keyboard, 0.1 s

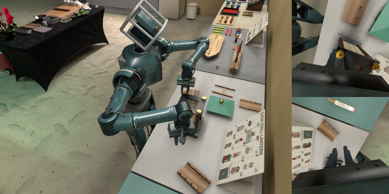R 129 766 541, 0 100 1, -99 0 -11, 21. L 229 849 996, 0 100 1, 96 0 -27, 24. Base. Camera 1086, -2 66 75, 100 4 0

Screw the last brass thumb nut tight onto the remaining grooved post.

L> z11
